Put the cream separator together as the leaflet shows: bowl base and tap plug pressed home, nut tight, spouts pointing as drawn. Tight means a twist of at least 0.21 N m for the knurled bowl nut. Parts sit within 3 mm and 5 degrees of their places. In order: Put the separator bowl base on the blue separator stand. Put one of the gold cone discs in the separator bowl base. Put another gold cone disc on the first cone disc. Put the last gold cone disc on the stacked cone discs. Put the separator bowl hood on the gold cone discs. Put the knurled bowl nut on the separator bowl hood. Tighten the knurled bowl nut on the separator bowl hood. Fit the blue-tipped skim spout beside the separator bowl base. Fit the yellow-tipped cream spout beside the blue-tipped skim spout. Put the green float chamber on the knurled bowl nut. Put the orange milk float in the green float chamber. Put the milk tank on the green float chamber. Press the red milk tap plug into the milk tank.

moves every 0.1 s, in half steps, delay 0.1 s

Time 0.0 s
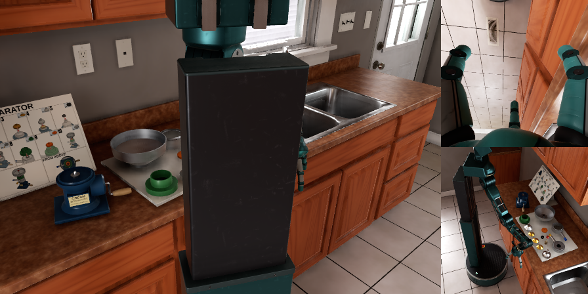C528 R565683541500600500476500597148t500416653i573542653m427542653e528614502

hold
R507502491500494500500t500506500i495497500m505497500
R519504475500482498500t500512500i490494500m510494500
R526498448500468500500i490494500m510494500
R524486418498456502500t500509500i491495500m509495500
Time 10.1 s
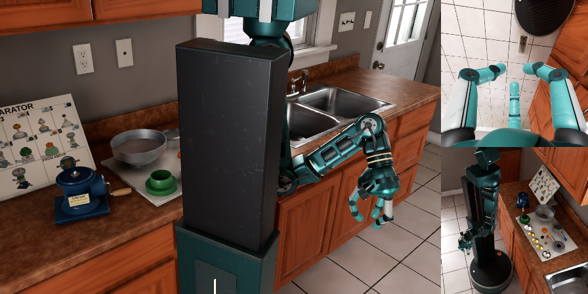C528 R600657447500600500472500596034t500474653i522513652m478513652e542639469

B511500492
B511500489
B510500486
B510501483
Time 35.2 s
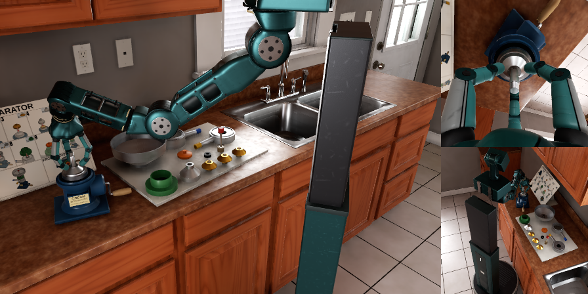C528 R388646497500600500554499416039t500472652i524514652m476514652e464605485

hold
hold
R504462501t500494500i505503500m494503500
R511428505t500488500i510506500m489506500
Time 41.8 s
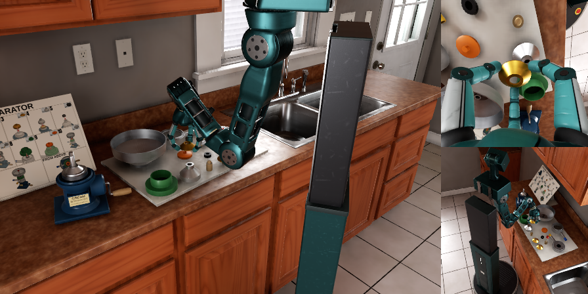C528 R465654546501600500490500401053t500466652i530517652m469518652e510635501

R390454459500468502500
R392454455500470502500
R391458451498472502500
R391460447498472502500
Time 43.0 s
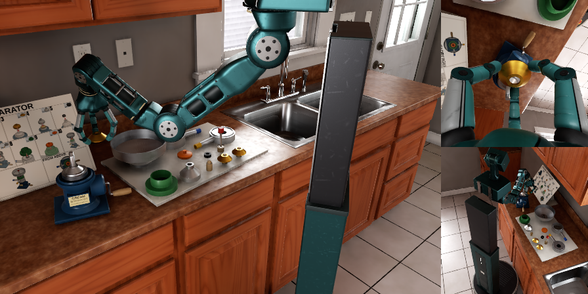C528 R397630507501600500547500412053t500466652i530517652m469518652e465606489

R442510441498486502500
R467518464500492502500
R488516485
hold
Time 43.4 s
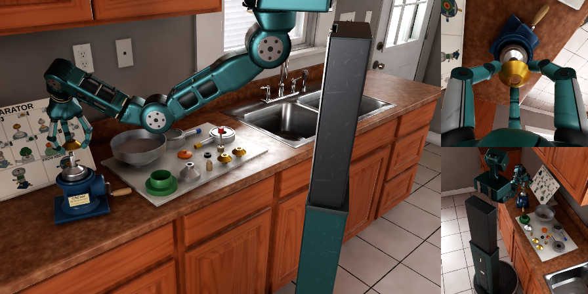C528 R387633498501600500554500416053t500466652i530517652m469518652e461600484

hold
hold
hold
R506506499
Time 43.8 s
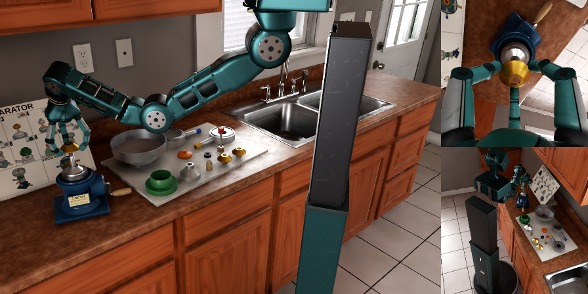C528 R387633498500600500553500415053t500466652i530517652m469518652e461600484

R506514499
R506526499
R506534501
R506544501
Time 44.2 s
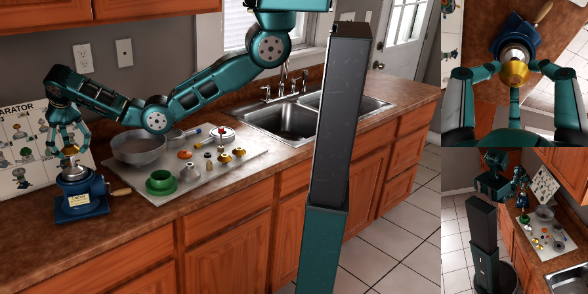C528 R388637498500600500553500416053t500466652i530517652m469518652e462602484

R506552501
R506550501
R506540499
R506528501
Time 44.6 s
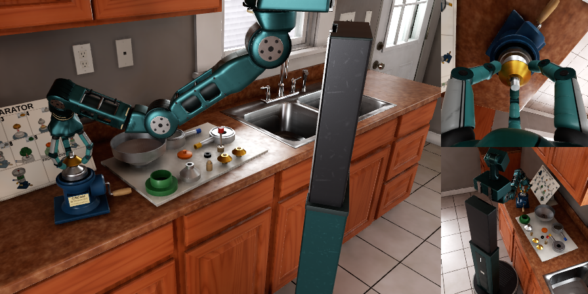C528 R388647498501600500553500415053t500466652i530517652m469518652e464605485

R506518501
R506508501
hold
hold
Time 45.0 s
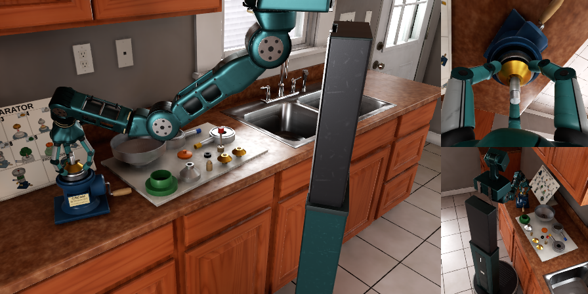C528 R388650498500600500553500415053t500466652i530517652m469518652e465606485

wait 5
R506500499t500502499i497498499m503498499
Rt500501500i499500500m501500500
Rt500499500i501501500m499501500
R506500501t500498500i502501500m498501500
Rt500498500i502501500m498501500
Rt500497500i502501500m498501500
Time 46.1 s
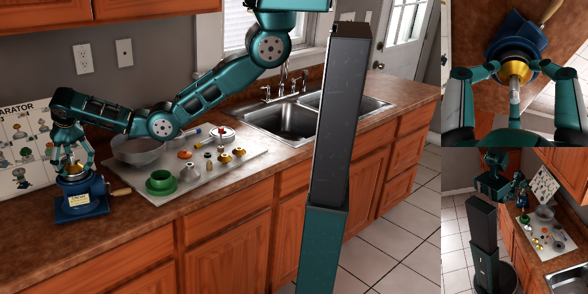C528 R388650498500600500553500415057t500464652i532519652m468519652e465606485

Rt500491500i507504500m493504500
Rt500487500i511506500m489506500
hold
R506488501t500501500i499500500m501499500
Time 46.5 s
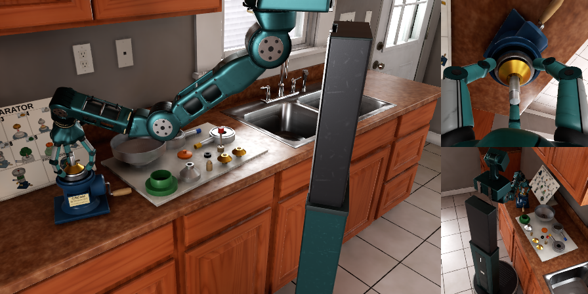C528 R388650498500600500553500415078t500452652i541524653m459524653e465606485

R508460503
R515428510
R531406524
R553412540
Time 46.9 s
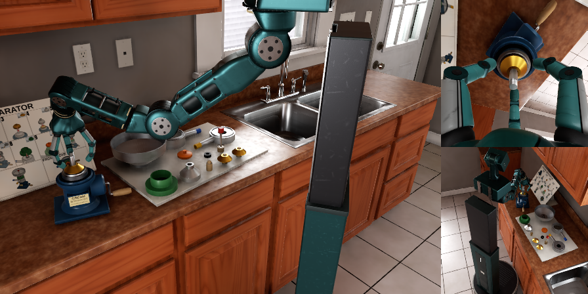C528 R391635501500600500553500415069t500457652i537521653m463521653e464605486

R580450561500502500500
R600492572500504498500
R608520577500506498500
R608532573500508498500
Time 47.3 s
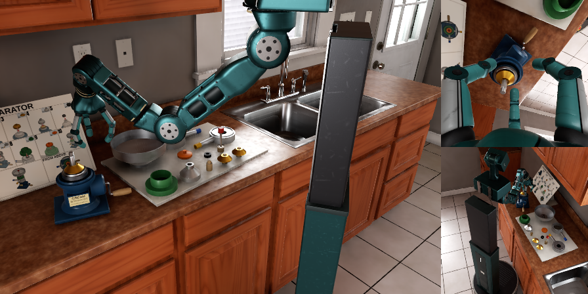C528 R407632513499600500552500414068t500457652i537521653m463521653e472614493

R609538569500510498500
R609540567500512498500
R611540565500514498500
R611540563500516498500
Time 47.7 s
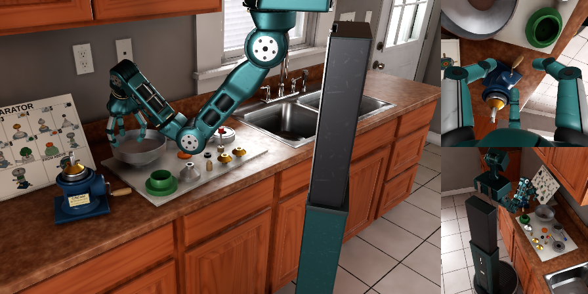C528 R429640527499600499544500410068t500457652i537521653m463521653e488626499

R610540561500518498500
R610540559502522498500
R610542559502524498500
R612542557502526500500
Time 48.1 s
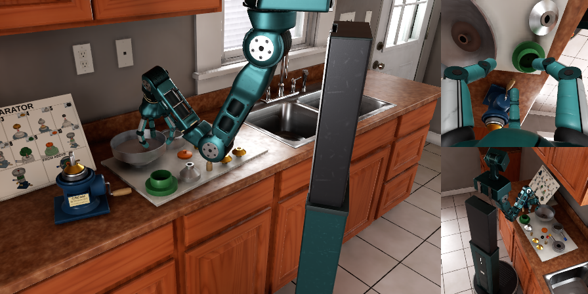C528 R451648539500600500531500405068t500457652i537521653m463521653e504634501

R612542557500528500500
R610542557500528500500
R610542557500530498500
R612542557502528498500
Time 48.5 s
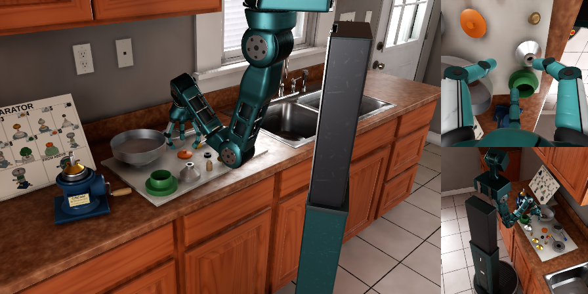C528 R476657552499600499508499400068t500457652i537521653m463521653e519638499

R612540557502526500500
R612538555502522500500
R611536551502518498500
R598532544502512498500
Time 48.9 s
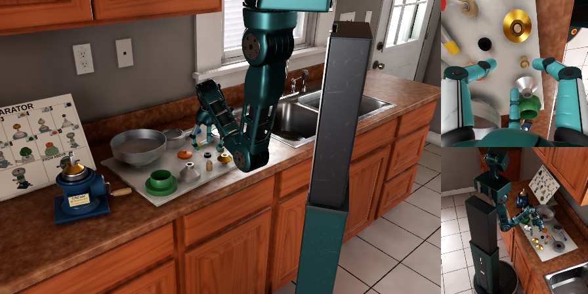C528 R495664562499600499495499400068t500457652i537521653m463521653e528639496

R572530531
R542524517500502500500
R519514506
hold
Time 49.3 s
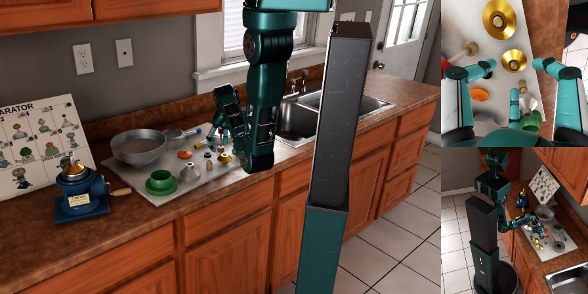C528 R505668566499600499492499400068t500457652i537521653m463521653e530640494

hold
hold
hold
R504502501
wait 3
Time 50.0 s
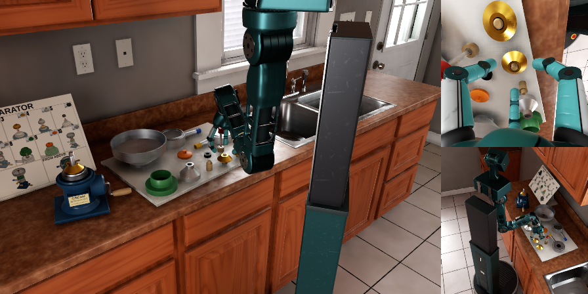C528 R505668566500600500492500400068t500457652i537521653m463521653e530640494

R502520500
R502536500
R502548500
R502548502502500500500
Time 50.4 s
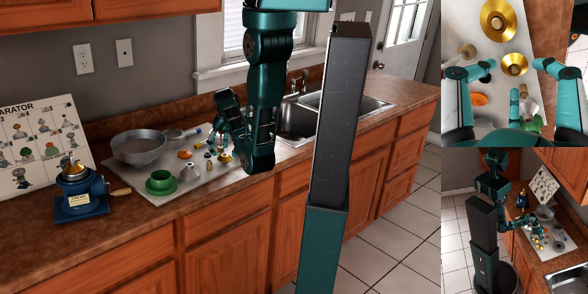C528 R505675566500600499492499400068t500457652i537521653m463521653e531640492

R504540501
R504526500
R504514500
hold
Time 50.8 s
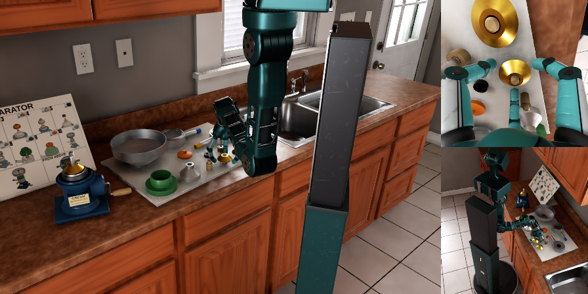C528 R505680567500600500492500400068t500457652i537521653m463521653e532640490

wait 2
Rt500506500i495497500m505497500
Rt500511500i490494500m510494500
Rt500512500i489494500m511494500
Rt500502499i497498499m503499499
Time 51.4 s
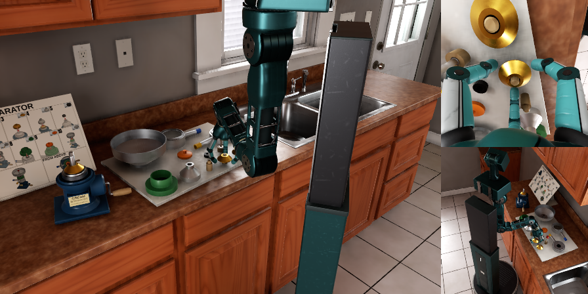C528 R505680567500600500492500400055t500464653i531518653m469518653e532640490

Rt500503499i495497498m505497498
hold
Rt500506499i494496498m506496498
hold
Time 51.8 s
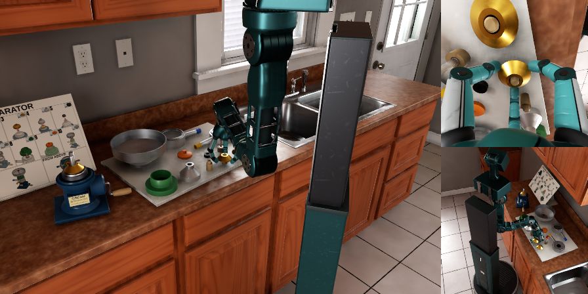C528 R505680567500600500492500400052t500465652i530517652m470517652e532640490

hold
R502488500
R500472498
R489448493500498500500
R470432486498494500500
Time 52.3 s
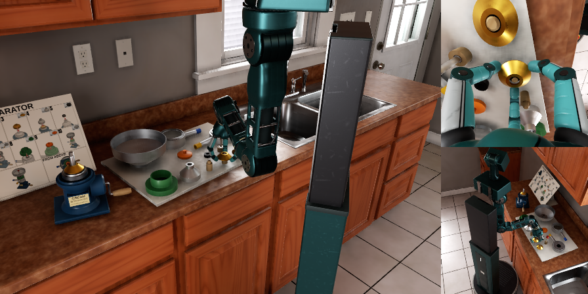C528 R504676566500600501492500400052t500466652i530517652m470517652e531640491

R436436470498486500500
R408452453500478500500
R392462445500476500500
R388462443498476500500
